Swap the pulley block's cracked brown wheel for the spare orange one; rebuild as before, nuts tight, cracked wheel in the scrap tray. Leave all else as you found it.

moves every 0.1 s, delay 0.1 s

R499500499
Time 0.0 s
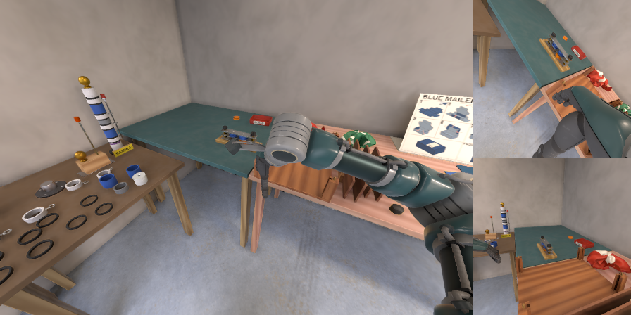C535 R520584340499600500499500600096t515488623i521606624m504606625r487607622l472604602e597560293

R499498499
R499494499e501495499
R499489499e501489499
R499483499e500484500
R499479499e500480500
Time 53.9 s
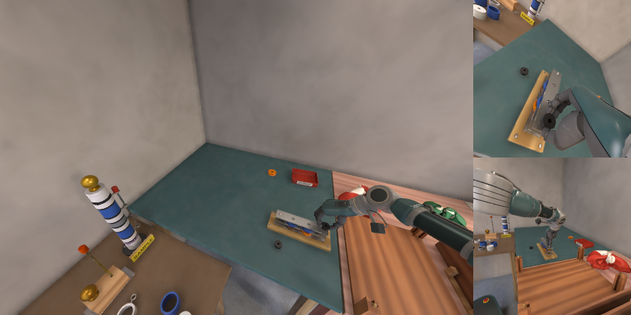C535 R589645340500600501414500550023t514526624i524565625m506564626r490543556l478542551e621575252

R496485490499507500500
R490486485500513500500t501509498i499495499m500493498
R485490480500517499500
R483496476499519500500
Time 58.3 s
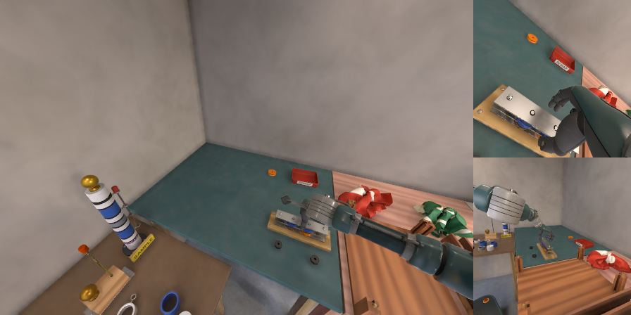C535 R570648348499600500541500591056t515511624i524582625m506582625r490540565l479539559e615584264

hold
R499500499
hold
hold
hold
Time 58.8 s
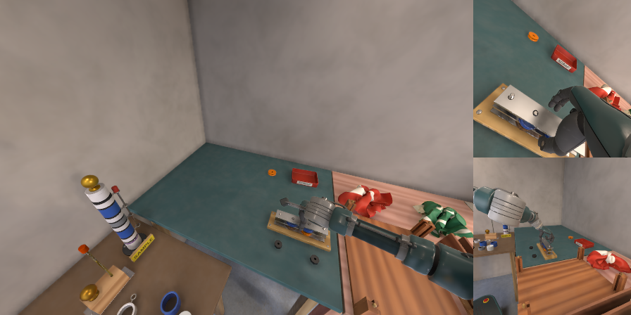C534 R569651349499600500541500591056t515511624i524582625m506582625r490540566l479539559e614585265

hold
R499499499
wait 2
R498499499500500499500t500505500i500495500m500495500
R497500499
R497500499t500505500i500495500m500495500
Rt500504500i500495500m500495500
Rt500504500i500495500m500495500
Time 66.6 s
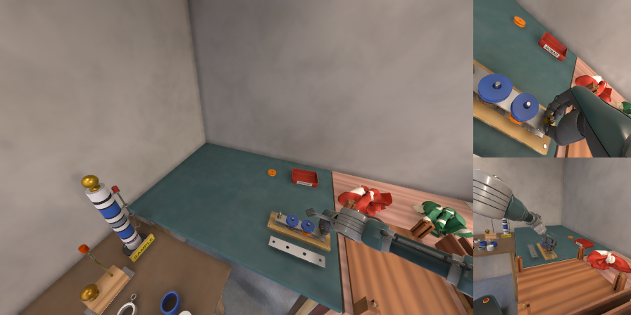C534 R589653340500600500541500591009t515534624i524559625m506558625r490540562l479539556e621577251

R499480500r500500497l500500498
R499475500
R500473501500499500500r500501498l500501498
R505476509
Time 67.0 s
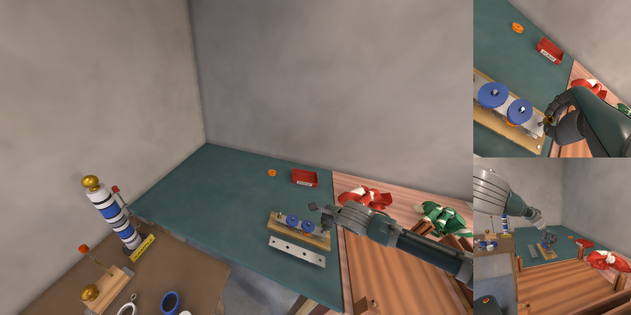C534 R589645340500600500541500591009t515535624i524560626m506558625r491540559l479539553e622574250

R510482520i498493497r500501498
R518490534
R524497543r499501499l500501499
R524508544
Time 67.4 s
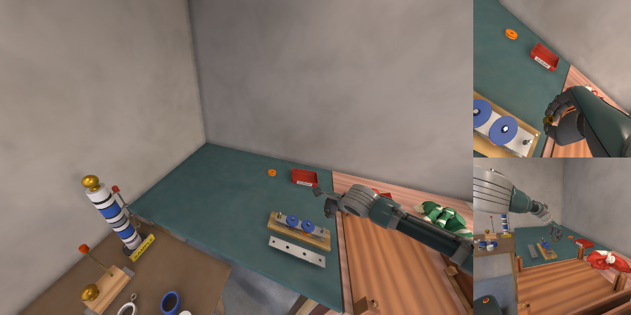C534 R595638351500600500540501592009t515535624i524560625m506558625r491541557l479540552e621574253

R521518538e488512527
R513533522t501511497r500502499l500501499
R505545507
R500548498
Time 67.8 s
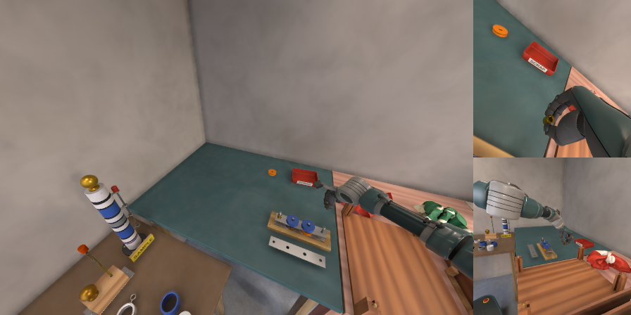C535 R603648364500600499540501592009t515535624i524560625m506558625r490542556l478542551e617579263

R499541498
R498530499
R498521499
R499510499
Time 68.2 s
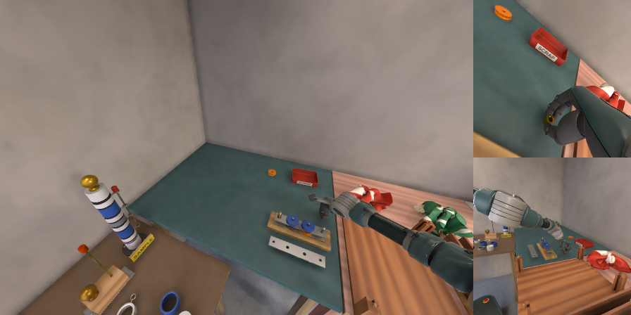C535 R603664364500600500540500592009t515535624i524560625m506558625r490543556l478542551e614586265

R499503498
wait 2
Rt501508497i499495498m500497499
R499500498t500503499i500498499m500499499
Rt500499500i500501500m500501500
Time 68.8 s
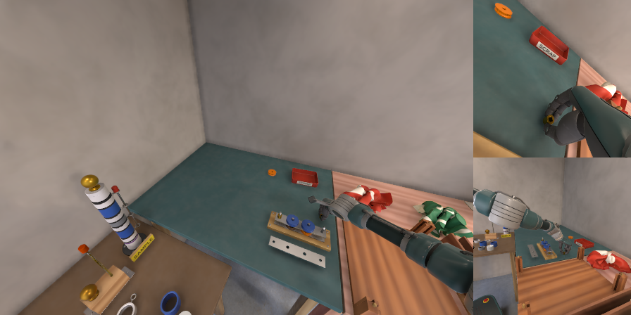C534 R603665364500600500540500592009t514534624i524560625m506557625r490543556l478542551e613587266

R499499499t500499500i500501500m500502500
R499499499t500498500i500502500m500502500
R499498499t500498500i500503500m500503500
R499491499t500494500i500506500m500507500r500499501l500499501
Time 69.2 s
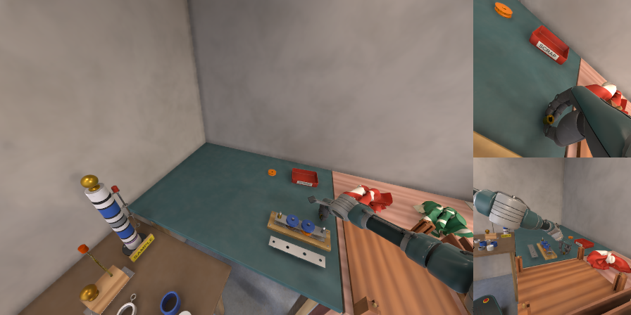C535 R603665364500600500540500592013t514532624i524562625m506560624r490543556l478542551e613587266

R499482499t501494500i500506500m500508500r500499502
R499473499t501495500m500506501r500498506l500499504
R499468499r500499504l501497505
R499464500l501498506
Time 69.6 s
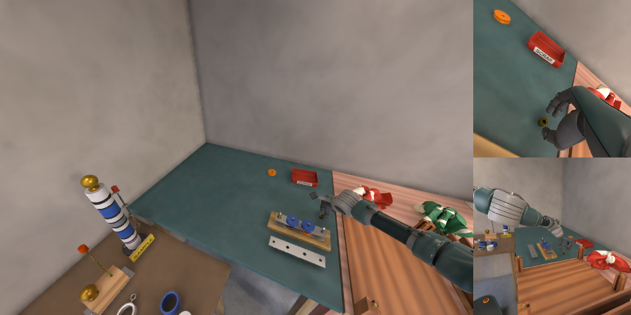C535 R603658363500600500540500592026t515526624i524568625m506567625r490541560l478541553e614585264

R498464498t500497500i500502500m500503500r500498503l500500503e505484498
R491468493t500491500i500508500m500508500r500498503l500501503
R483475487t500486500i500513500m500514500r500499503l501500502
R475486482t500484500i500516500m500516500r500500502l501500502
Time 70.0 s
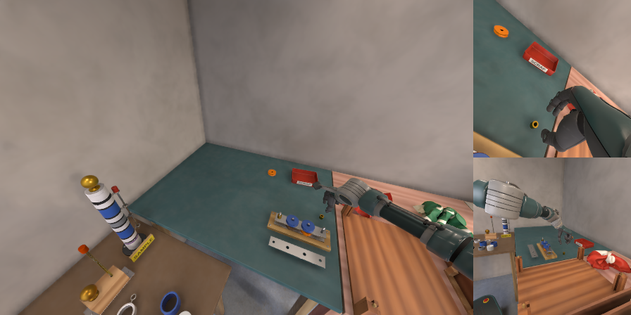C535 R600644362500600500540500592036t515521624i524573625m506573625r490539563l478540558e617579262

R470494479
R467499478r500501501
R467500478r500501501
R468501477
